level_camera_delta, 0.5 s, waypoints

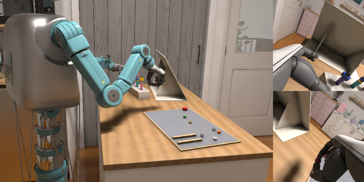R 107 331 1291, -5 99 16, 95 0 31, 4, tips 18 33 106, 18 59 108, 7 44 64. L -56 368 1757, 48 37 -80, -82 -12 -55, 96, tips 15 12 123, 21 -106 124, 4 -106 125. Base. Camera 463, 0 27 96, 100 -2 0

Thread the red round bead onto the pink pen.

R475472612500457500497t500502499i500496498m500500500 L500500500t500500500 B500500500
